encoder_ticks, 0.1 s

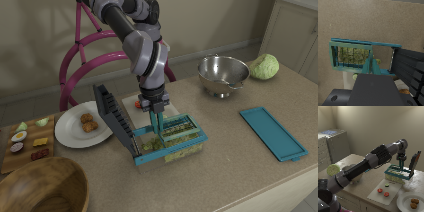R joints -46 -63 -121 68 -76 83 -13, 18 -804 1048, 2 -8 -100, -100 0 -2, 8. Camera -109 -1206 1530, 24 70 -67, 93 -36 -5
1524,1331,669,2823,1188,2994,1901,8

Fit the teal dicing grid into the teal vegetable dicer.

1525,1328,667,2822,1187,2993,1894,0
